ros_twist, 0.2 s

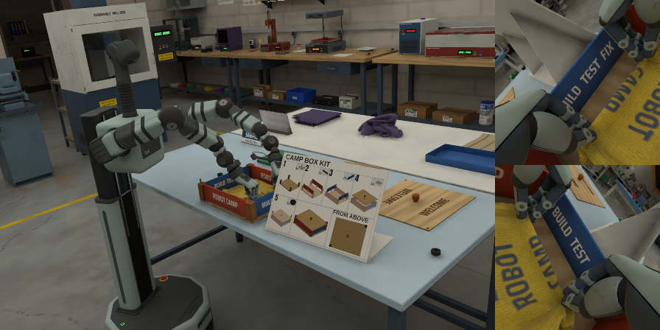R 574 9 854, 1 7 -100, 99 -14 0, 0, tips 13 33 105, 18 43 106, 2 39 105, -11 39 102. L 639 126 854, -11 -12 -99, -74 68 0, 0, tips 16 -31 105, 19 -44 106, 4 -43 105, -10 -38 102. Base. Camera 1226 -1534 1613, -37 86 -34, 93 36 -10

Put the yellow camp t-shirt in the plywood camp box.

right_twist: {linear: {x: 0.008, y: -0.005, z: -0.017}, angular: {x: 0.02, y: -0.08, z: -0.04}}
right_gripper: {position: 0.000}
right_thumb: {thumb_x: 0.000, thumb_y: 0.000, thumb_z: 0.000}
right_index: {index_x: 0.000, index_y: 0.000, index_z: 0.000}
right_middle: {middle_x: 0.000, middle_y: 0.000, middle_z: 0.000}
right_ring: {ring_x: 0.000, ring_y: 0.000, ring_z: 0.000}
left_twist: {linear: {x: 0.009, y: -0.002, z: -0.021}, angular: {x: -0.04, y: -0.05, z: 0.04}}
left_gripper: {position: 0.000}
left_thumb: {thumb_x: 0.000, thumb_y: 0.000, thumb_z: 0.000}
left_index: {index_x: 0.000, index_y: 0.000, index_z: 0.000}
left_middle: {middle_x: 0.000, middle_y: 0.000, middle_z: 0.000}
left_ring: {ring_x: 0.000, ring_y: 0.000, ring_z: 0.000}
cmd_vel: {linear: {x: 0.000, y: 0.000}, angular: {z: 0.00}}
